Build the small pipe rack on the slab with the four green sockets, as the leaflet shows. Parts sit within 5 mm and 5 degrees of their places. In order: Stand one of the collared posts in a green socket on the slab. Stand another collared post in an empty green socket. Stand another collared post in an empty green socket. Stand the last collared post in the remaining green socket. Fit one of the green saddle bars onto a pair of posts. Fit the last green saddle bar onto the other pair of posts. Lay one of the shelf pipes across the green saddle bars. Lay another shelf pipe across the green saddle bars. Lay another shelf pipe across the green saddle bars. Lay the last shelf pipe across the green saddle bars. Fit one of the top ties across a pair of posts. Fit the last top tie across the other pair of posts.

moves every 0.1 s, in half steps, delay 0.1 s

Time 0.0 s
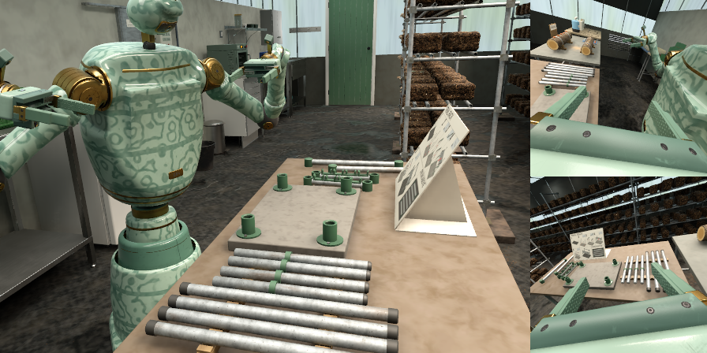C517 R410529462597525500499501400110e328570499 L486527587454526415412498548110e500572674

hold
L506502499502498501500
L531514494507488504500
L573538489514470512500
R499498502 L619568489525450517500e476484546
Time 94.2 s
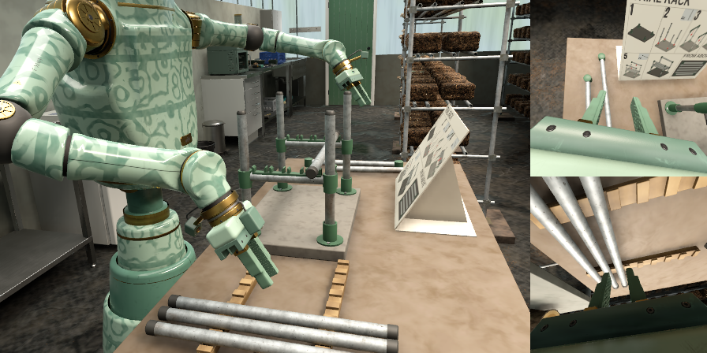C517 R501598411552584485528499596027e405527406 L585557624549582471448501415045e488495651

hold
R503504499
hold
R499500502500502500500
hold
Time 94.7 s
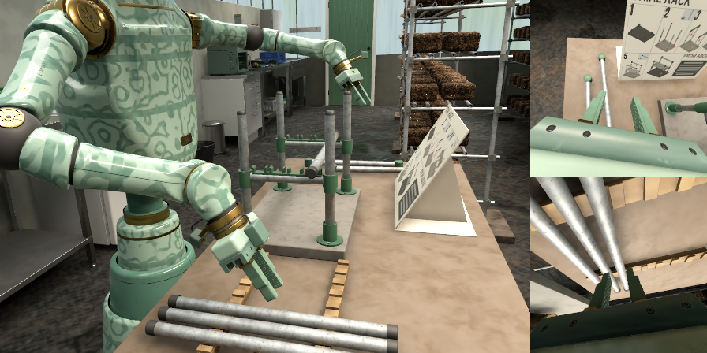C517 R502600410552584485528500596027e406529407 L585557624549582471448501415045e488495651

R500498500
R503500499
R508512498
R515526496
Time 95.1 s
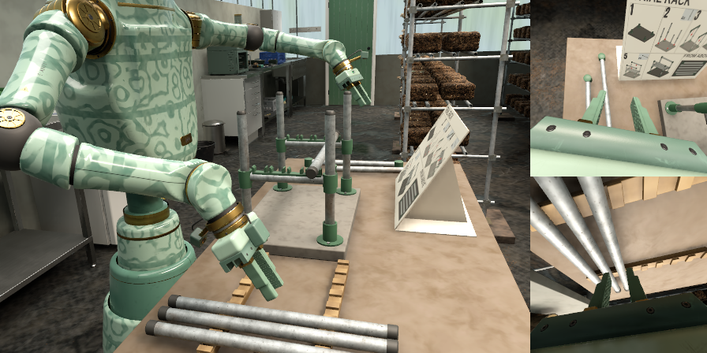C517 R502600411551584485529499596027e407530408 L585557624549582471448501415045e488495651

R522538493498500499500
R526544494
R526542494
R522536493
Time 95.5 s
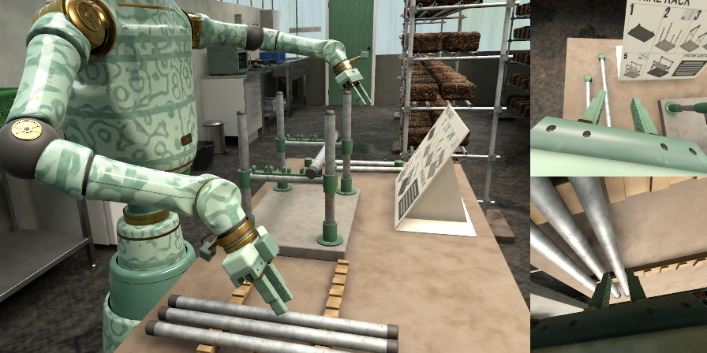C517 R507608409552584485529500596027e413536412 L585557624549582471448501415045e488495651

R516530494
R512522496
R507510497
hold
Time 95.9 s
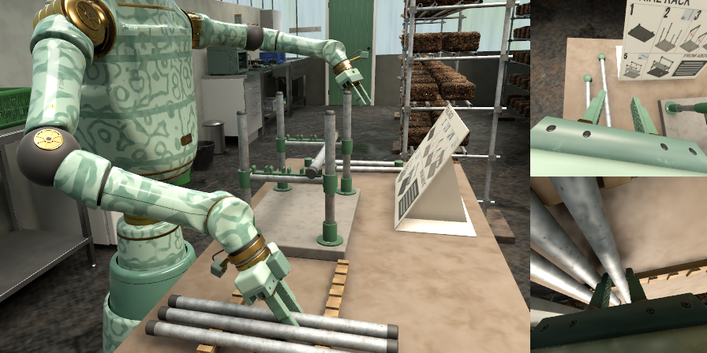C517 R511614408552584484529500596027e416538414 L585557624549582471448501415045e488495651

hold
R499500502500500500473
hold
hold
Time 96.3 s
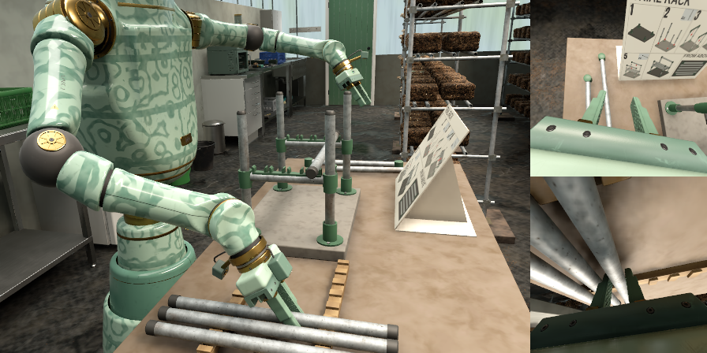C517 R511614408552584484529500596021e416538415 L585557624549582471448501415045e488495651

hold
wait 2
R498478499
R500454500
R508422498500494500500
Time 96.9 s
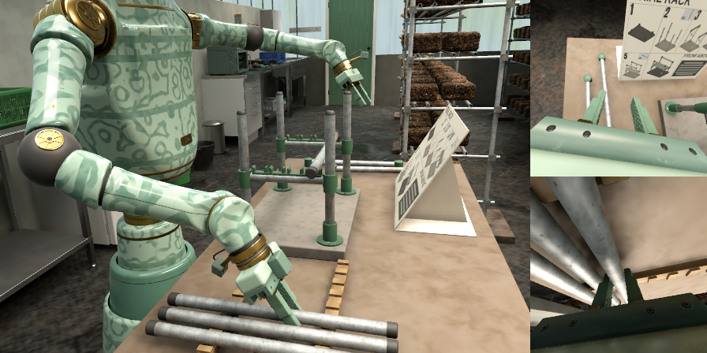C517 R511610408552584484529500596021e415537413 L585557624549582471448501415045e488495651

R516402501500486500500
R528400502500474500500
R537408503500464500500
R542412502500460500500
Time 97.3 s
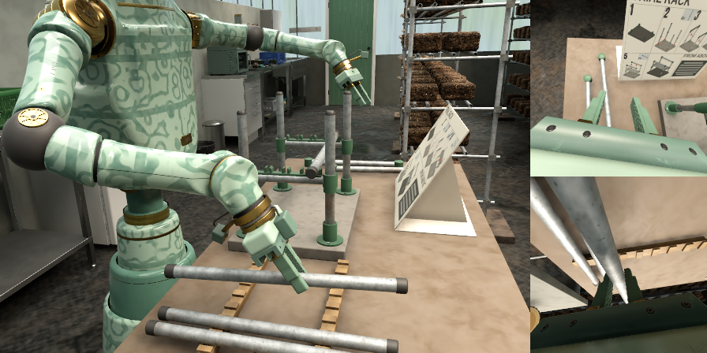C517 R516591409553584494512500599021e416527407 L585557624549582471448501415045e488495651

R542414502500462500500
R539414503500462500500
R538414504500462500500
R538412509501460498500
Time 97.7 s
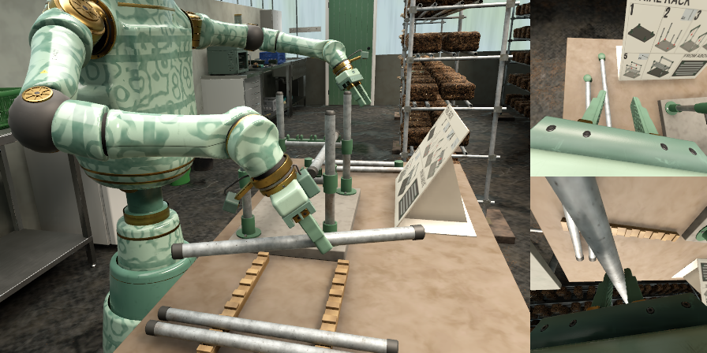C517 R524573409553585509482500598021e423521405 L585557624549582471448501415045e488495651

R536414515500462500500
R535412526500462500500
R532410539500462500500
R526410558500464500500
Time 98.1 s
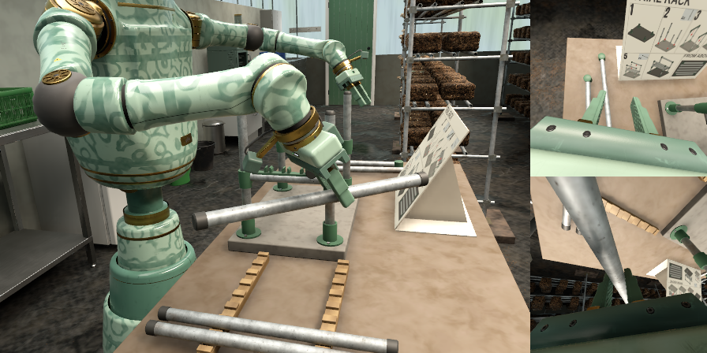C517 R532555415548585524455500589021e433515406 L585557624549582471448501415045e488495651

R520414574500466500500
R513424588501472498500
R507436597501478498500
R499446605500482500500
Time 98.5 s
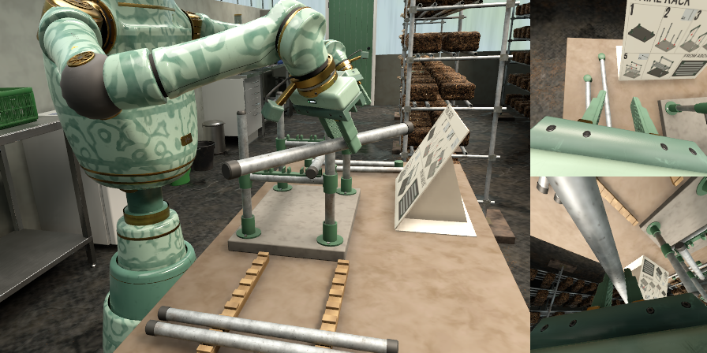C517 R535539433542584534437501578021e442510408 L585557624549582471448501415045e488495651

R495452608500486500500
R491458610500490500500
R488462610500492500500
R487466612502492501500
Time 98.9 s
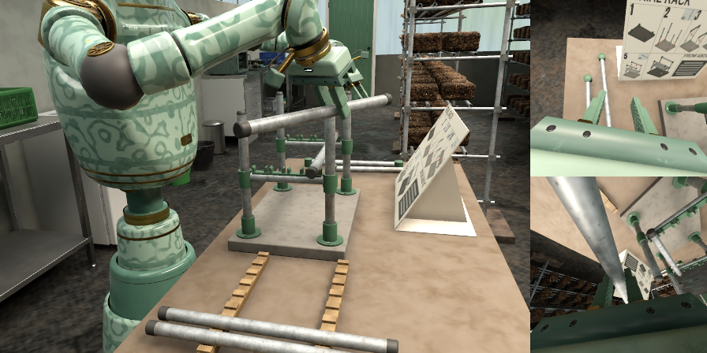C517 R533530456539585536431501572021e448508411 L585557624549582471448501415045e488495651

R489466613502492501500
R489468613500492500500
R488470610500492500500
R488472610501490498500
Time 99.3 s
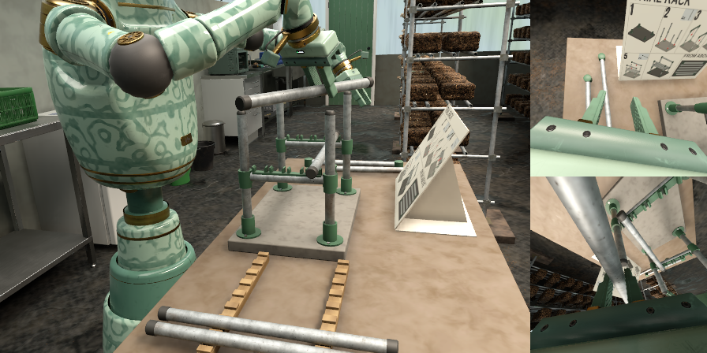C517 R531524480537585538427501569021e458504417 L585557624549582471448501415045e488495651

R490474614503488499500
R492482615502484501500
R491490617500482500500
R493502616500478500500
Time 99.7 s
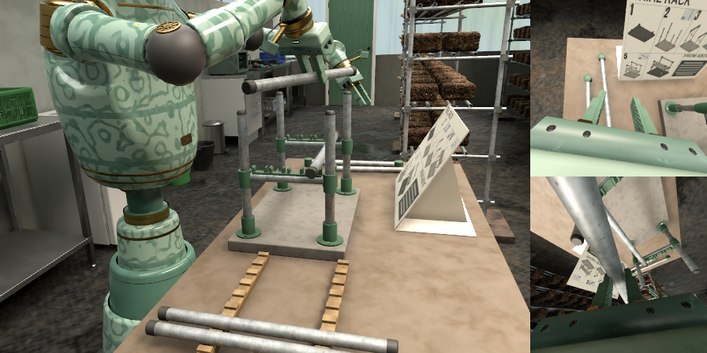C517 R529521504532585542420500560021e469501429 L585557624549582471448501415045e488495651

R496516613500472500500
R501536602500468500500
R503556592501466498500e525546577
R504576575501470498500
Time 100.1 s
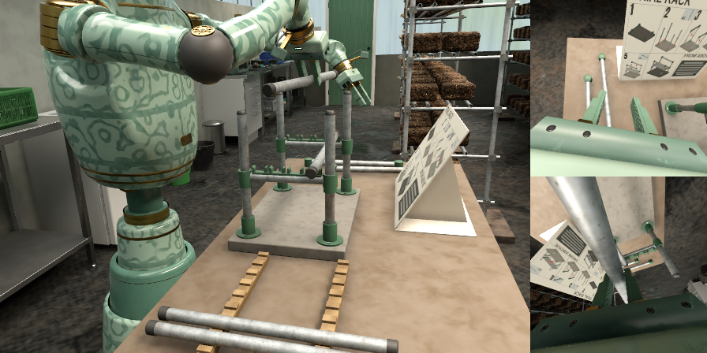C517 R530528527521585549409500540021e477506445 L585557624549582471448501415045e488495651

R502588557500478500500
R501596534500486500500
R499600516501492498500
R498600503
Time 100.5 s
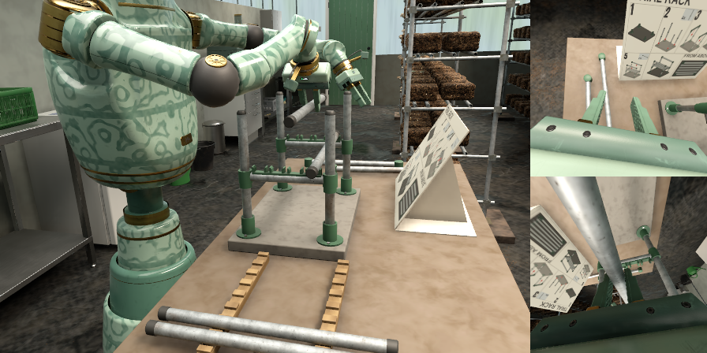C517 R530548536515584551404500529021e476519454 L585557624549582471448501415045e488495651

R498592499
R499568497
R498546496
R498522496
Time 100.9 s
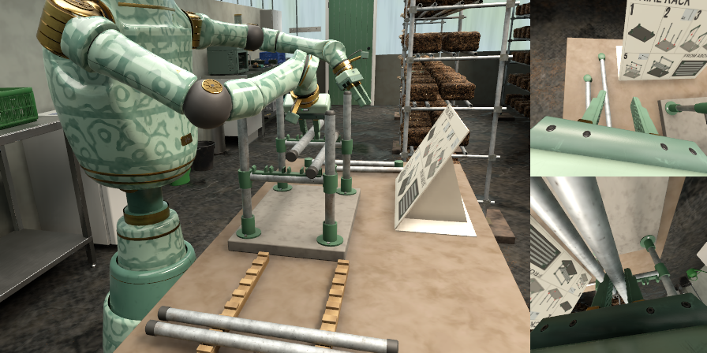C517 R530563536516584552404500529021e472527456 L585557624549582471448501415045e488495651

hold
R499498497
hold
R498500499
R498506499499500502500
R498514499
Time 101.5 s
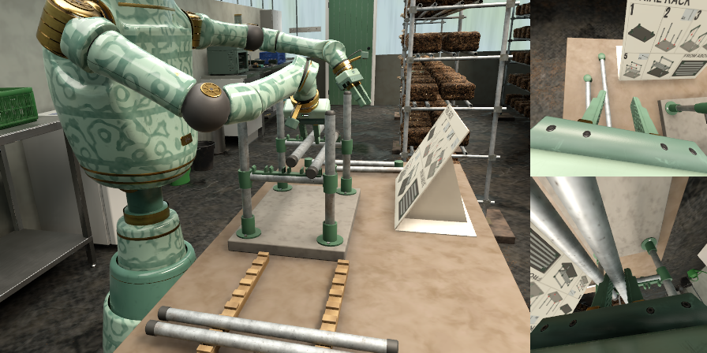C517 R530565536516584551404500529021e471528456 L585557624549582471448501415045e488495651

R500518500
R500518500
R498516499
R498514499
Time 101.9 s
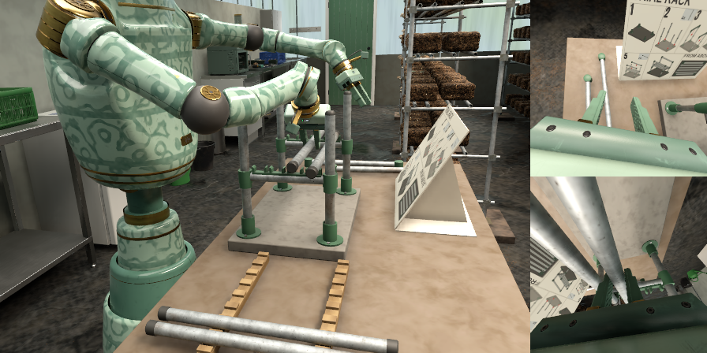C517 R530569536515585551404500529021e470529457 L585557624549582471448501415045e488495651

R498506499
hold
hold
R497500501500500500512
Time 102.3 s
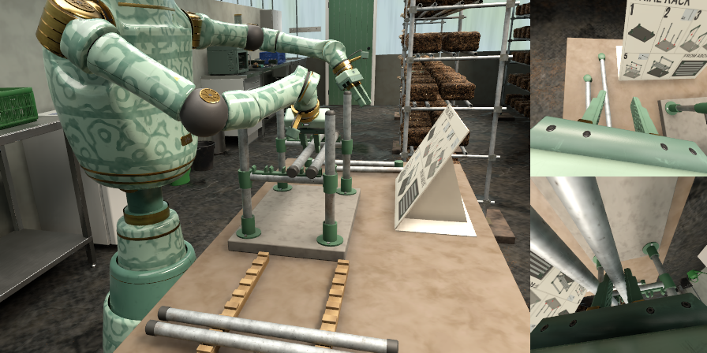C517 R530570536515584551404500529021e470530457 L585557624549582471448501415045e488495651

hold
hold
hold
R501488496
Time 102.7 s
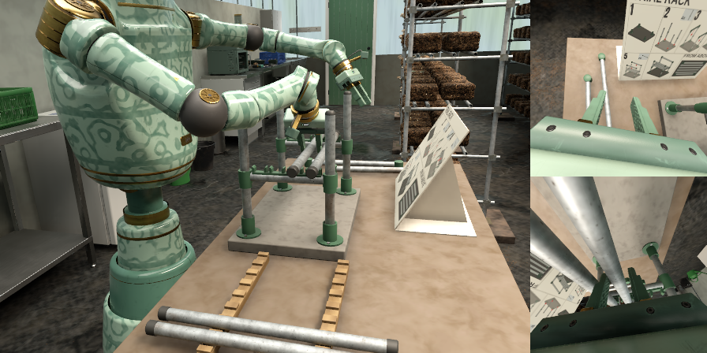C517 R530571536515584551404500529033e470530457 L585557624549582471448501415045e488495651

R497468491
R495444479500502500500
R492424466498506499500
R487422445499514502500
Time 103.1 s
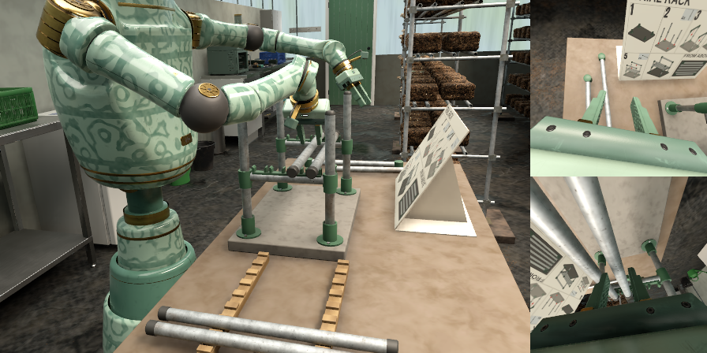C517 R529560532517585551405500531033e471525451 L585557624549582471448501415045e488495651

R479434421499524502500
R476450404500532500500
R474460393500536500500e452486410
R473474387500540500500
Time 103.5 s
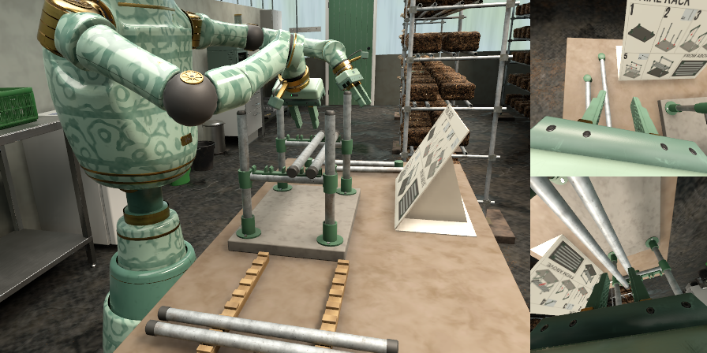C517 R525548513527585546414501550033e465520434 L585557624549582471448501415045e488495651

R471490386500540500500
R472500384500538500500
R472510384501536503500
R470516383501538503500
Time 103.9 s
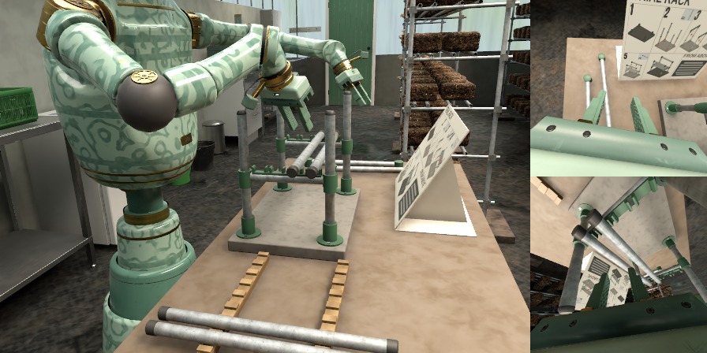C517 R519547489539584537431500572033e450519417 L585557624549582471448501415045e488495651

R470522388500536500500
R470526388498536499497
R470530388500536500500
R470534390500534500500
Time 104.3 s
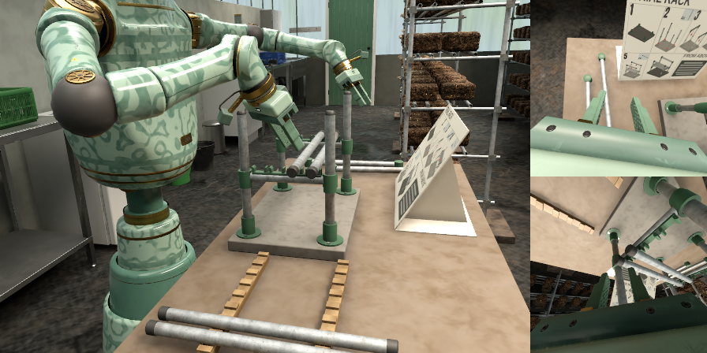C517 R513553465548584525453500588030e431517405 L585557624549582471448501415045e488495651

R472538389499534502500
R473542394500534500500
R471546396500536500500
R472552399500536500500
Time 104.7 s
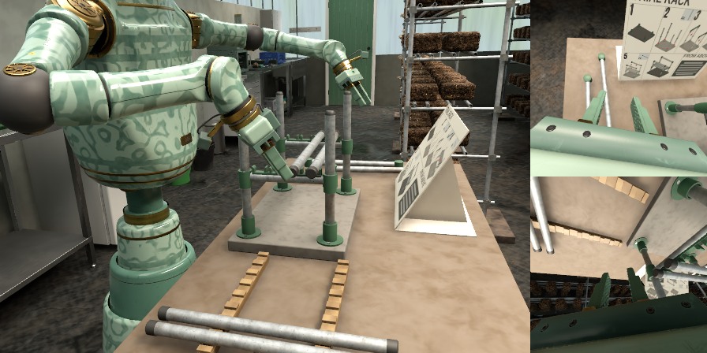C517 R507562442552584513477500597030e414513400 L585557624549582471448501415045e488495651

R474558400498536499500
R473566404498534499500
R474572410500534500500
R475578415500534500500
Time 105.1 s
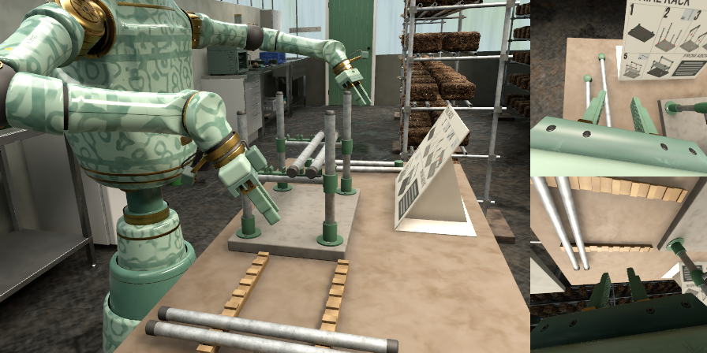C517 R502576421554584499502500600030e405512399 L585557624549582471448501415045e488495651

R476580418500534500500
R481580424497532501500
R489576434498526499500
R498566453500518500500
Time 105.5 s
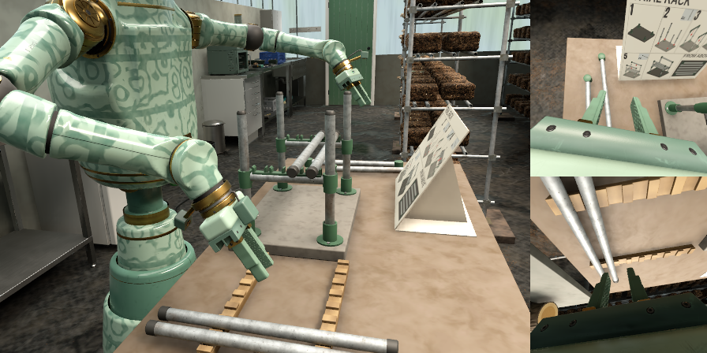C517 R498593405553584487524500597030e404517401 L585557624549582471448501415045e488495651

R508548474
R512526493
R507508500
hold
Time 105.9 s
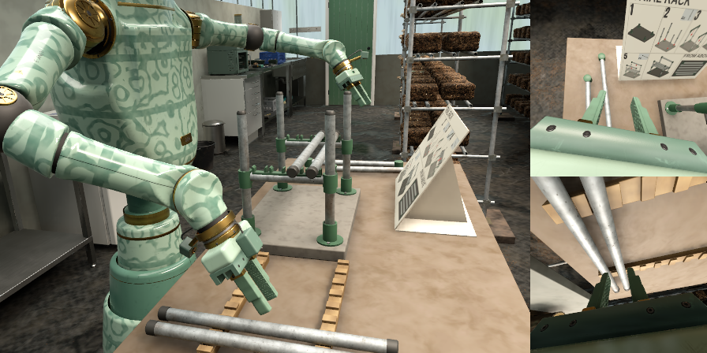C517 R499600402552584485528500596030e406521403 L585557624549582471448501415045e488495651

hold
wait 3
R501500503
hold
hold
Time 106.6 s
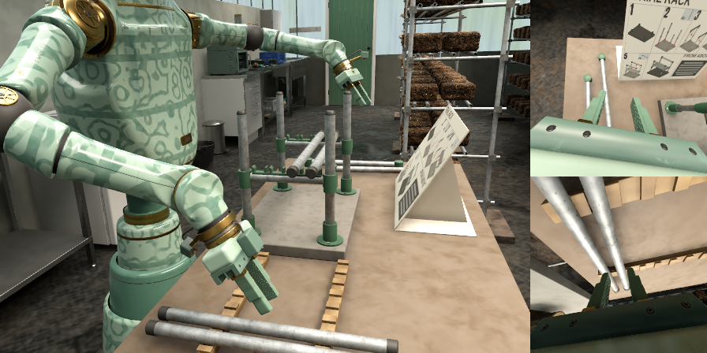C517 R500600402552584485528500596030e406521403 L585557624549582471448501415045e488495651

hold
hold
Re509486494
Re515476488
Re518472488
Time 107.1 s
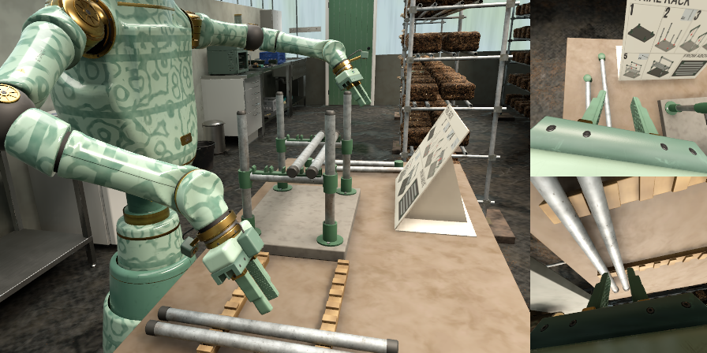C517 R500600402552584485528500596030e408519402 L585557624549582471448501415045e488495651

Re516476491
Re514478493
hold
hold
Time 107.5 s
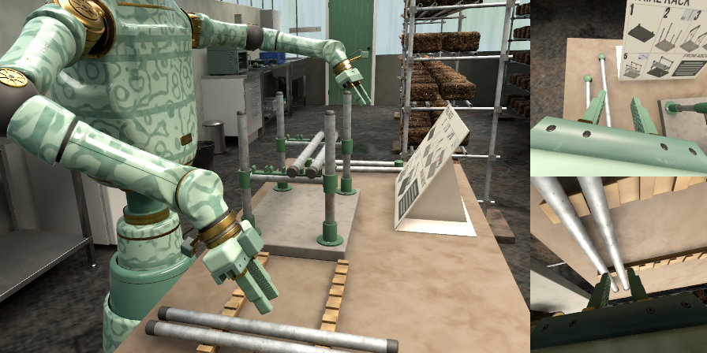C517 R500599402552584485528500596030e411515400 L585557624549582471448501415045e488495651

hold
R507512497500502500500
R513528495
R522542493
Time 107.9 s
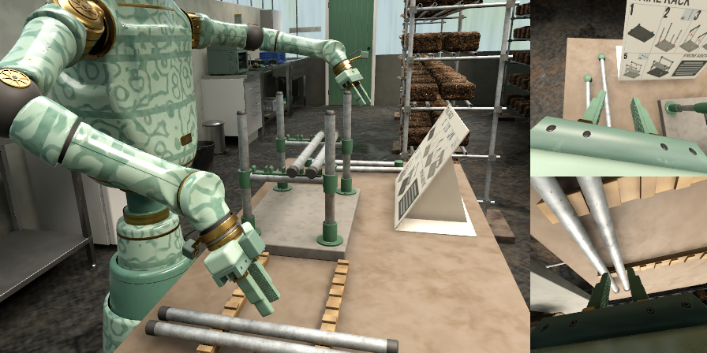C517 R501602401552584485529500596030e413517401 L585557624549582471448501415045e488495651

R524546490e536526515
R524542492
R522534493
R518528495
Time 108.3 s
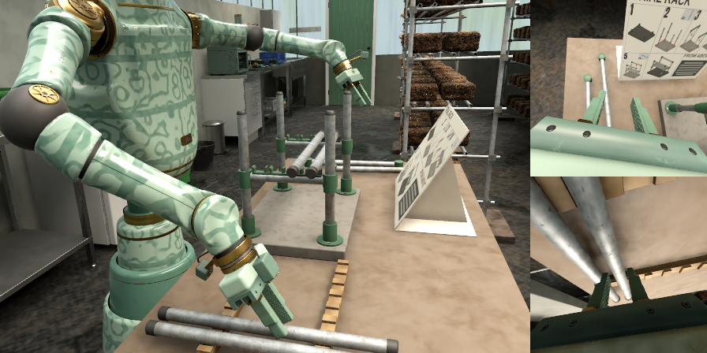C517 R506611400552584485529500596030e420522405 L585557624549582471448501415045e488495651

R512522496
R507512497
R501504498
hold
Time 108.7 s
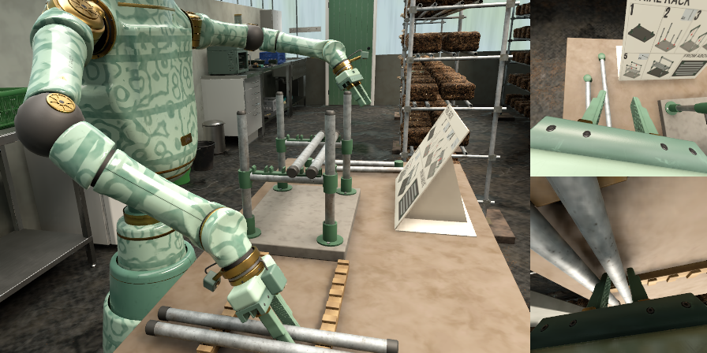C517 R508615399552584485529500596030e422524406 L585557624549582471448501415045e488495651

R499498502500500500470
hold
hold
hold
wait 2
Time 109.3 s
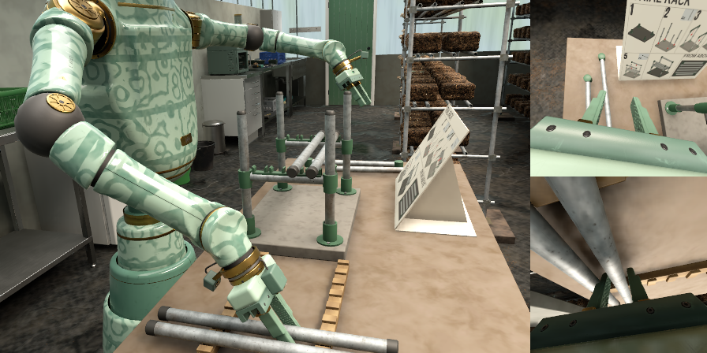C517 R508615399552584485529500596030e422524406 L585557624549582471448501415045e488495651

hold
hold
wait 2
R500480500
R500454500
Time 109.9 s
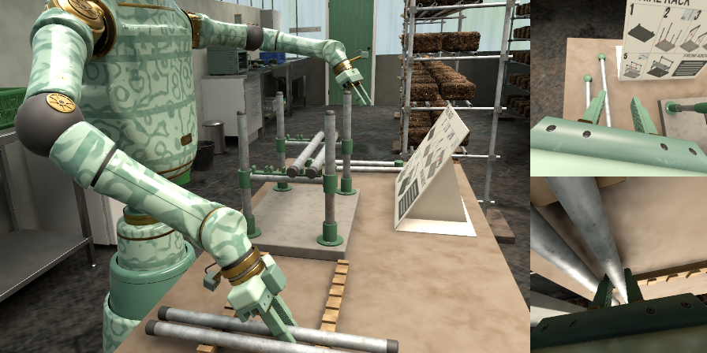C517 R508613399552584485529500596021e422524406 L585557624549582471448501415045e488495651

R501424506500496500500
R502404516500488500500
R506392531500478500500
R508392542500468500500
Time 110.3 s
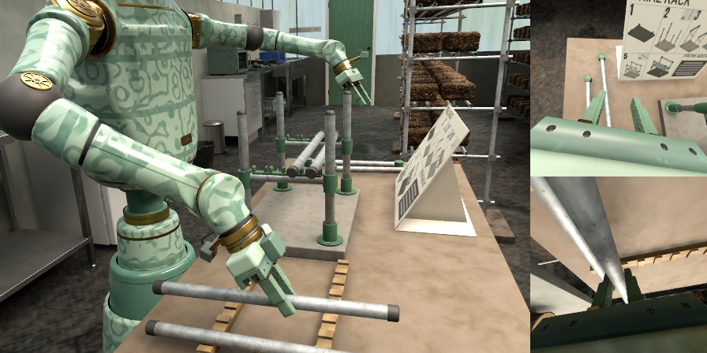C517 R509595402553584489521500598021e417514401 L585557624549582471448501415045e488495651

R510392550500464500500
R508394552501462498500
R508392552501462498500
R510392550500462500500
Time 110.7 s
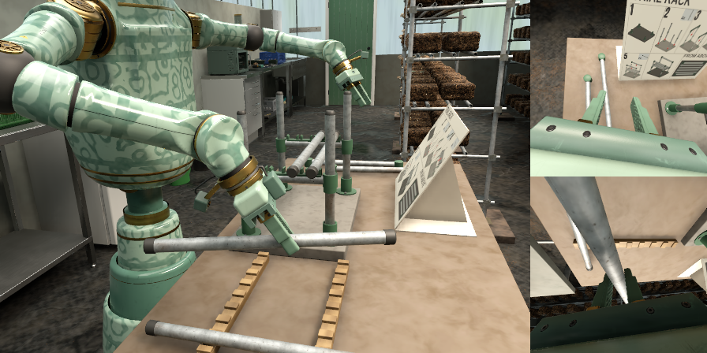C517 R510573413554584503494500600021e413504398 L585557624549582471448501415045e488495651

R508392552502462501500
R508392552502462501500e506464495
R508394556501462498500
R507398561501462498500
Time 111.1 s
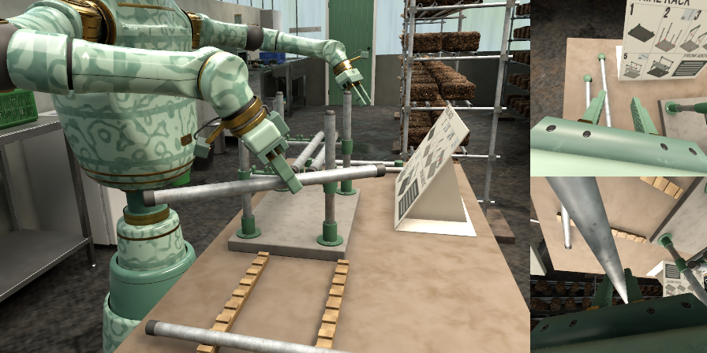C517 R512551424551584518467500594021e414497396 L585557624549582471448501415045e488495651

R506404569500462500500
R506412577500460500500
R506424584501460498500
R506434591503460499500
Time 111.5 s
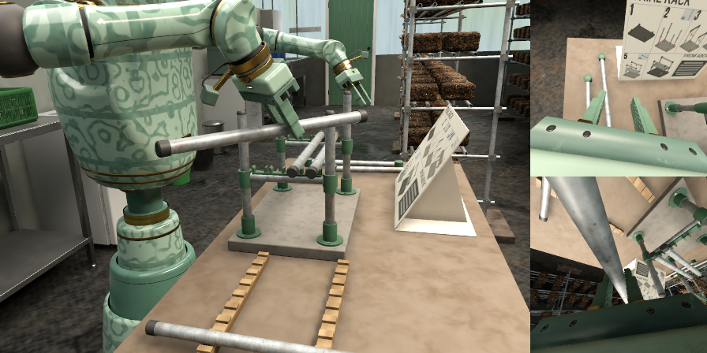C517 R513533439544584531441500581021e421494397 L585557624549582471448501415045e488495651

R504444602500460500500
R504458609500462500500
R502474615500464500500
R501486616503466499500
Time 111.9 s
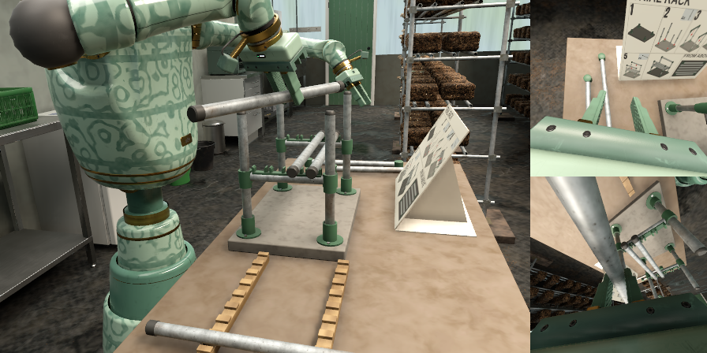C517 R513525462533585542421500561021e435492401 L585557624549582471448501415045e488495651

R499500615503468499500e571498534
R500508614500470500500
R499512615500472500500
R499514615500474500500
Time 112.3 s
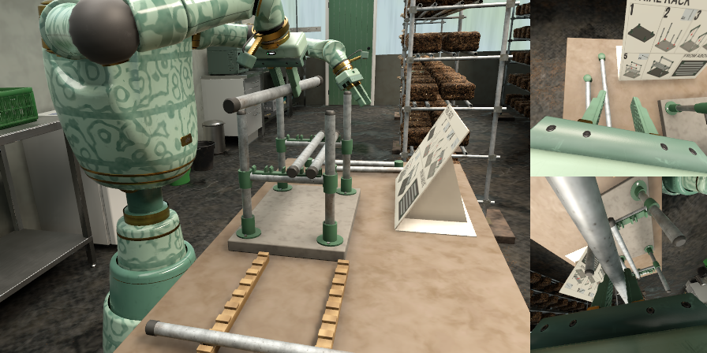C517 R514526487522584549409500542021e451493410 L585557624549582471448501415045e488495651

R500516614500476500500
R503516613500478500500
R506514613501480498500
R509512612501484498500
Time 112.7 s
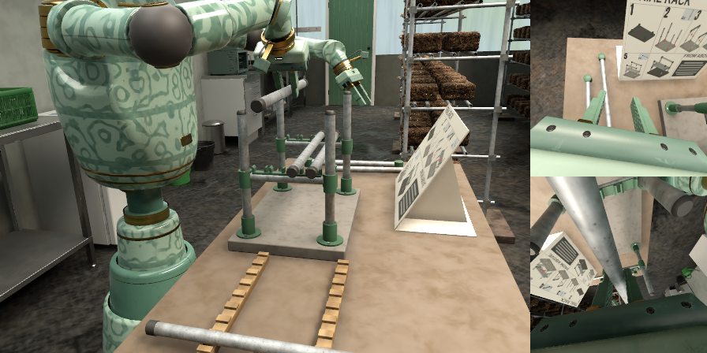C517 R514530511514584552403500526021e466495424 L585557624549582471448501415045e488495651

R514512611
R519514607
R523536591500508500500
R523562569500514500500
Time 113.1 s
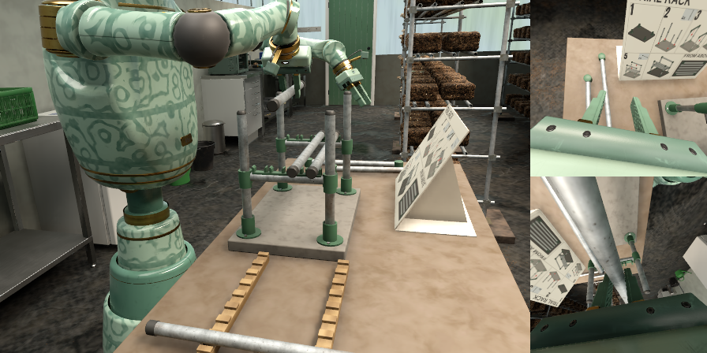C517 R518535533512585552403500524021e477497442 L585557625549582471448501415045e488495651

R515586539
R507596514501506498500
R502596501
R499588497
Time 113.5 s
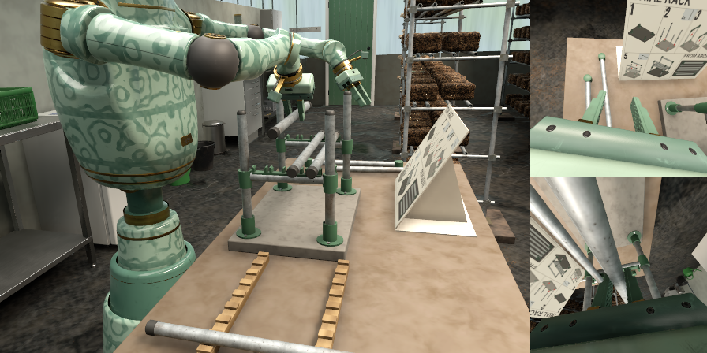C517 R520554539515584552404500528021e477509447 L585557624549582471448501415045e488495651

R498568496
R499544497
R499520497
hold
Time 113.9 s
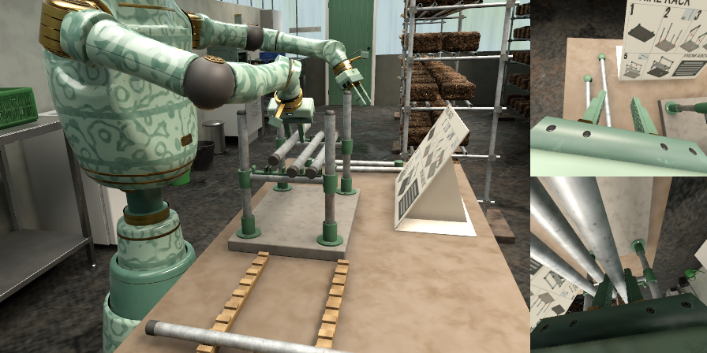C517 R520565539515584552404500529021e475516448 L585557624549582471448501415045e488495651

hold
R498498499
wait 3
R497498498
hold
hold
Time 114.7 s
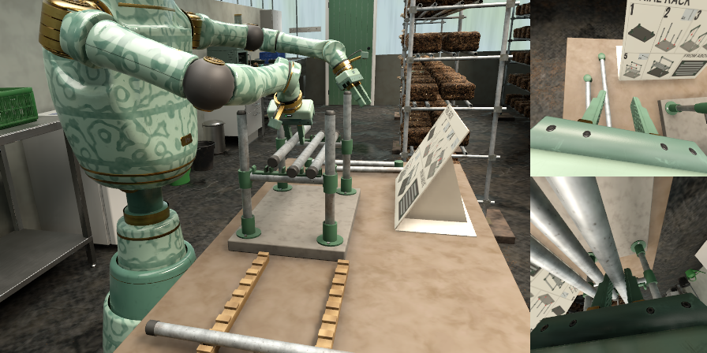C517 R520565539516584552404500529021e475516448 L585557624549582471448501415045e488495651

hold
R500506500
R498514499497500501500
R498518499
R498518499
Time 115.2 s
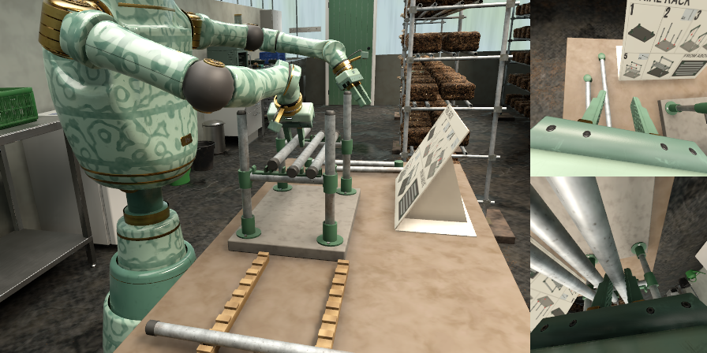C517 R520568539515585551404500529021e474517449 L585557624549582471448501415045e488495651

R497516501
R497514501
hold
R498502499
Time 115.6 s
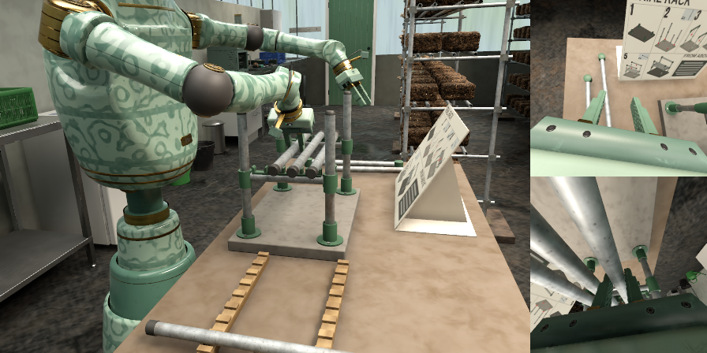C517 R520571539515585551404500529021e474519449 L585557624549582471448501415045e488495651

hold
hold
R498502499500500500512
hold
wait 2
